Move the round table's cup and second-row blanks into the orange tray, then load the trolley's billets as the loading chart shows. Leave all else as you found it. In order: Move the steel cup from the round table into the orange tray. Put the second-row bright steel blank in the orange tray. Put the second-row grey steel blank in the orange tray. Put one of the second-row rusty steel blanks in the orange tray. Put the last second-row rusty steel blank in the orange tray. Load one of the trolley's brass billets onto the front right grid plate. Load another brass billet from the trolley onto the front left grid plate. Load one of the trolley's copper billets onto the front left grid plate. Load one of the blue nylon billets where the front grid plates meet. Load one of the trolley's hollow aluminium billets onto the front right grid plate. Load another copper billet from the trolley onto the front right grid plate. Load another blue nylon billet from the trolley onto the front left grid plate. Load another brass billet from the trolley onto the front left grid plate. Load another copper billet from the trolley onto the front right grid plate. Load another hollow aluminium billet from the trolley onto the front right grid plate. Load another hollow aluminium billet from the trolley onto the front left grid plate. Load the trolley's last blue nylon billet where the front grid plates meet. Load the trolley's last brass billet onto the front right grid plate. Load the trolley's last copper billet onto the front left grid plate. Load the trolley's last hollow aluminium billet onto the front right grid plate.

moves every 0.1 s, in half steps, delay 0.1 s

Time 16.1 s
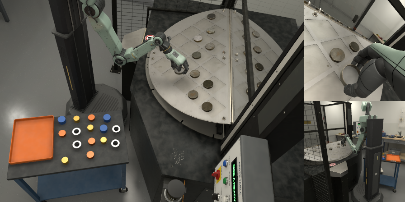C555 R576827540519598492579480442059t520515649i531594650m508592650r487551568e477836575

R400522443504530504500
R403522440504530504500
R402524439503528503500
R401524438503528503500
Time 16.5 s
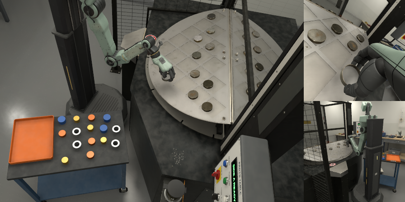C555 R555831527516598492564483425059t520515649i531594650m508592650r487551568e463840575

R402524436503528503500
R405524436503526503500
R405524436503526503500
R405524433503526503500
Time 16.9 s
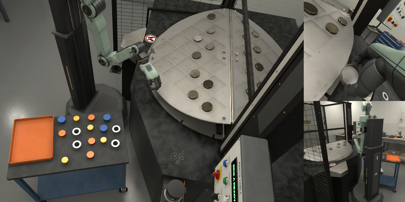C555 R533837513514599492549486414059t520515649i531594650m508592650r487551568e452842577

R406524432503524503500
R406524432501522501500
R406526432501522501500
R408526433500522503500
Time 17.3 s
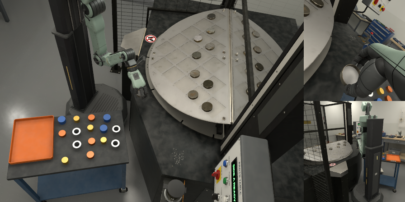C555 R513842499512599492533489406059t520515649i531594650m508592650r487551568e446843580

R406524432500522503500
R405524433503522503500
R405524436503524503500
R400524443501524501500
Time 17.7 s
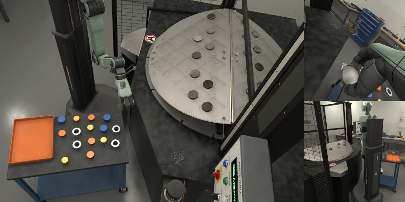C555 R492848484510599493517491402059t520515649i531594650m508592650r487551568e444843579

R396524453501524501500
R390524464501524504500
R387522473501524504500
R386520483503524503500
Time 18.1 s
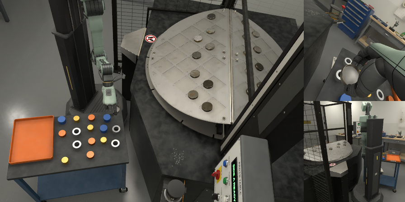C555 R469853474508599494500494400059t520515649i531594650m508592650r487551568e442843580

R386520491503522503500
R384520495500522503500
R384518498500522503500
R384518498503524503500
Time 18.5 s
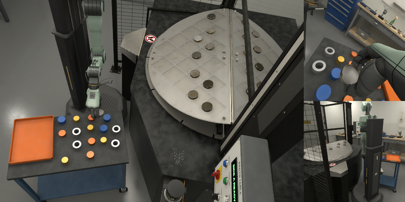C555 R444857472507600494483495402059t520515649i531594650m508592650r487551568e441843582

R385520497504524504500
R384520495504524504500
R383520494503524503500
R383520491503524503500
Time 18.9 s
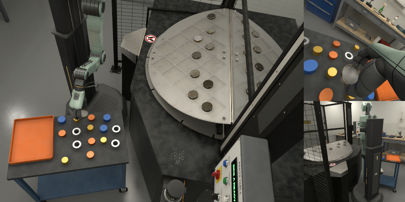C555 R419862472505600496466498406059t520515649i531594650m508592650r487551568e440843578

R384522490503526503500
R386522488503528503500
R386522485504528504500
R384522484504528504500t502540490m499481495r500500499
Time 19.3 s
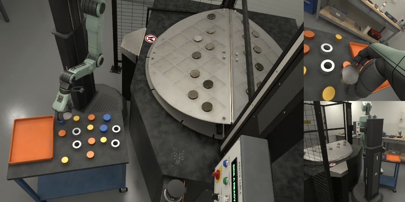C555 R393867469504600498449500414059t520515649i531594650m508592650r487551568e435842570

R386522483503528503500
R386524483503530503500
R387526481504528504500
R400538483504526504500
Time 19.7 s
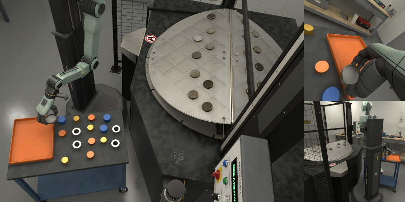C555 R368872466503600500432503427059t520516649i531594650m507593650r487551567e425839559

R418554487503522503500
R452560494500512503500
R482556498
R499544501
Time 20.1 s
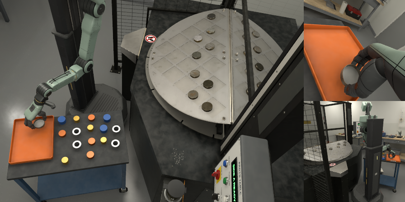C555 R354885463503600502423504436059t519516649i531594650m507593650r487551567e421837555

R501532501
R503518500
hold
hold
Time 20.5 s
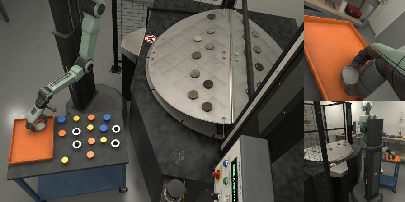C555 R354890463502600501423503436059t519516649i531594650m507593650r487551567e422837556

hold
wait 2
R499498501
hold
hold
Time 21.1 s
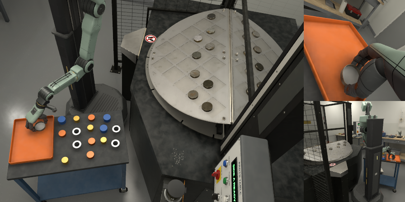C555 R354890463502600501423502436059t519516649i531594650m507593650r487551567e422837556

hold
R500502500t501523497i499488499m500489498
Rt500502500i500499500m500499500
R500502500t500499500i500501500m500501500
hold
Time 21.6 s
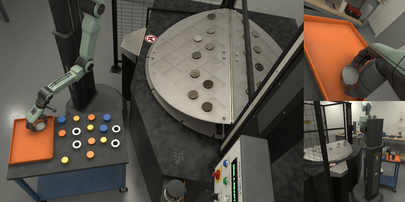C555 R354890463502600501423502436062t519513649i531595650m507594650r487551567e422837556

Rt500501500i500501500m500501500
R500496500t500500499i500501500m500501500
R500478500t500497500i500505500m500505500
R501452501t500494500i500508500m500508500r500498505
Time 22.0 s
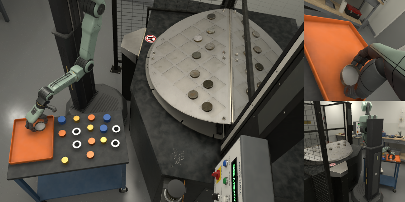C555 R354888463502600501423502436065t519512648i531597650m507596650r487551567e422837556

R513422504500496500500t500492500i500510500m500510500r500499506
R532406508500490500500t500492500i500510500m501510500r500499506
R570426518499476499500t500493500i500508500m501509500r500499507
R606454529496464499500t500496500i500504500r500499506
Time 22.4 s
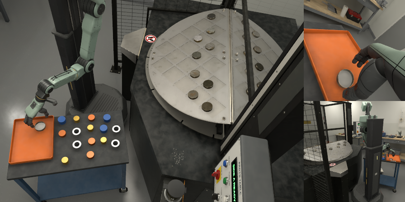C555 R362871465501600500429501429087t519503649i531610650m508608650r487550575e424838559

R623470532496460499500r500499505
R625472532497460497500
R624474527497462497500
R626478523496464496500
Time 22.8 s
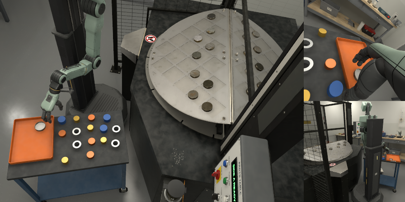C555 R388864472501600497453498412091t519501648i531611650m508611650r487549580e435842572

R628480520496466496500
R628480515497470497500
R630482508497474497500
R630484505497476497500
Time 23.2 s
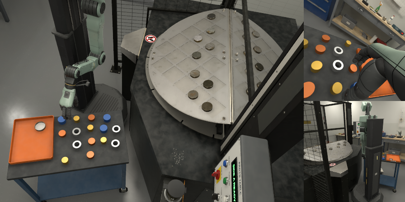C555 R417860475502600495474495404091t519501648i531611650m508611650r487549580e441843582

R630486502497476497500
R632486501499476496500
R632486501499476496500
R630484502497476497500
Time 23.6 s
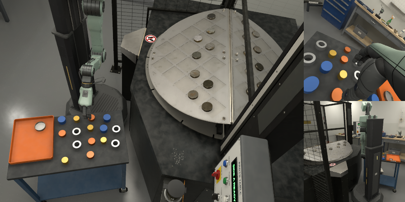C555 R445856475504600493491494401091t519501648i531611650m508611650r487549580e441843585

R630484502497476497500
R630484505497478497500
R630484516497478497500
R627482530497476497500
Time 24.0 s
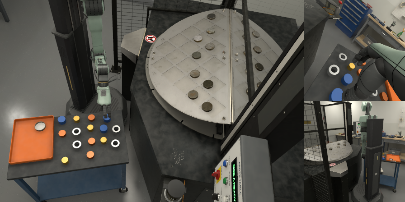C555 R473853477505600492507492401091t519501648i531611650m508611650r487549580e442843582

R618480550497476497500
R611480565499478496500
R596482579499480496500
R588480588497482497500
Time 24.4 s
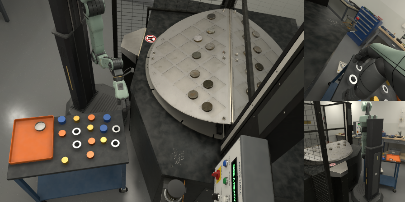C555 R497848491507599491523489403091t519501648i531611650m508611650r487549580e442843583

R581480589499482499500
R576482590500482497500
R576482590500482497500
R576482590501484499500
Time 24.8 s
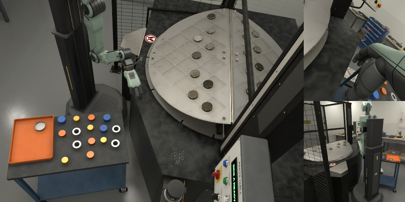C555 R514844510509599489535487407091t519501648i531611650m508611650r487549580e441843585

R576482590501484499500
R576482590501482499500
R578482592499482499500
R581480595499482499500
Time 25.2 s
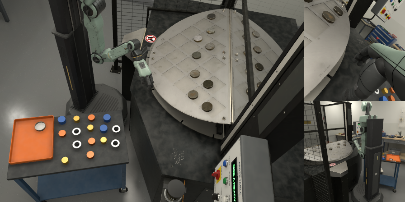C555 R533839533511599488547485413091t519501648i531611650m508611650r487549580e445843583

R582480599501482499500
R582480602501480499500
R579482604500478500500
R575482609499474499500
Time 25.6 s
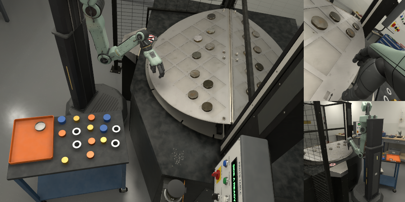C555 R548835552512599489558484420091t519501648i531611650m508611650r487549580e457842584

R568484613499470499500
R558486617497466500500
R552488620497462500500
R550490621499458499500
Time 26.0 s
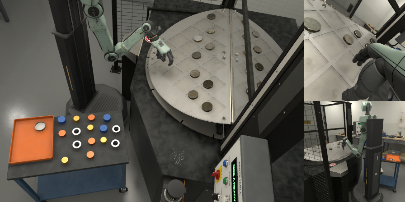C555 R562832577514598489576482437091t519501648i531611650m508611650r487549580e466840589

R552490620497458497500
R559488615496458499500
R572484609497460500500
R585484599499462499500
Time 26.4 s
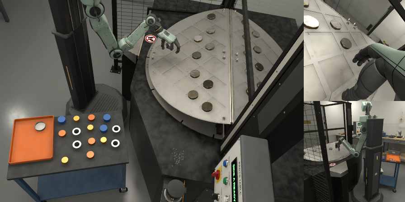C555 R575829602518598490591480464091t519501648i531611650m508611650r487549580e475837595

R593482591497464497500
R601480581497466497500
R606478575499468499500
R608478571499470499500
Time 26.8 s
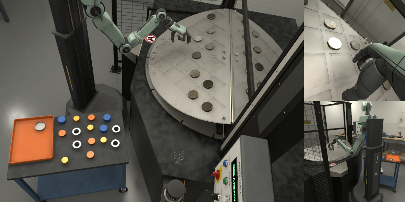C555 R596825621520598492597479488091t519501648i531611650m508611650r487549580e491829602

R609478570497470497500
R605478568499470496500
R592480561500474497500
R571484545500480497500
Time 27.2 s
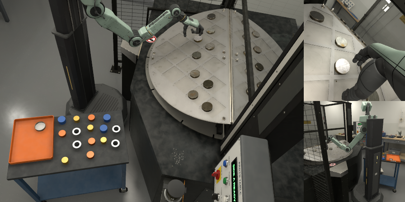C555 R619821635521598493598480509091t519501648i531611650m508611650r487549580e508815607

R546488530501486496500
R522494514501492496500
hold
hold
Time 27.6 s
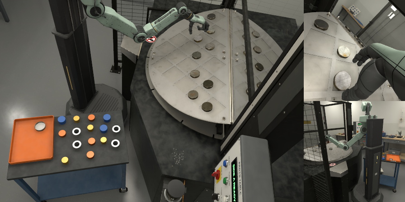C555 R625819639522597495596479516091t519501648i531611650m508611650r487549580e512811609

R503520500t500502501m500499500
R507538499500498500500t500506501i500497500m500496500
R509546497t500505500m500495500
R510542496500498500500t500503500i500497500m500495500
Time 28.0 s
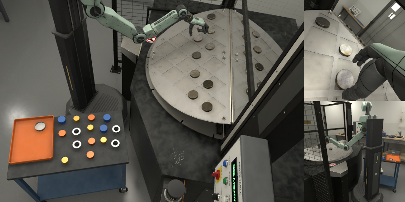C555 R626826639522597495596479517084t519506649i531609650m508608650r487549580e511812608

R509540497t500502500i500497500m500495500
R509536497t500503500i500497500m500495500
R506528497i500496500m500495500
R504518499i500496500m500495500
